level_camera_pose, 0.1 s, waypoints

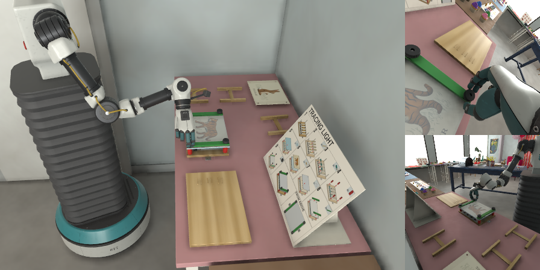R -51 828 999, -1 100 0, 16 0 -99, 29, tips 15 25 124, 24 70 125, 7 69 125, -10 40 66, -21 39 59. Base. Camera 906, 0 62 78, 100 -1 0
R487707500499600500516500401029t500500500i500500500m500500500r500500500l500500500 B500500500

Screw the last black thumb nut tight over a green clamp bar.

R488707500499600499537500407019t500504499i500499500m500498499r500499500l500499500
